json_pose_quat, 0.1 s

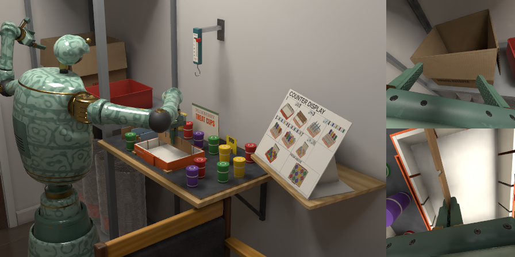R 466 -273 78, 0 -2 -100, -100 -6 0, 3. L 185 631 423, 82 41 -41, 16 -83 -53, 110. Base. Camera -747 -2234 1033, 52 77 -36, 83 -56 -1
{"right": {"position": [0.466, -0.273, 0.078], "rotation": [0.008, 0.729, -0.685, 0.010], "gripper": 0.003}, "left": {"position": [0.185, 0.631, 0.423], "rotation": [0.281, -0.836, 0.062, -0.467], "gripper": 0.110}, "base": [0.000, 0.000, 0.000]}

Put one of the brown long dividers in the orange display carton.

{"right": {"position": [0.465, -0.274, 0.070], "rotation": [0.004, 0.729, -0.685, 0.005], "gripper": 0.000}, "left": {"position": [0.185, 0.632, 0.423]}}
